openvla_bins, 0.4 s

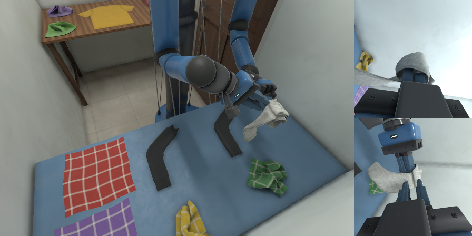R 249 -45 517, 86 31 41, 51 -60 -61, 18. L 306 -14 554, 7 74 -67, 14 -67 -73, 7. Base. Camera 1444, 2 -61 -79

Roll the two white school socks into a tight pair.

115 122 119 127 110 144 146 128 128 128 128 128 128 1 128 128 128
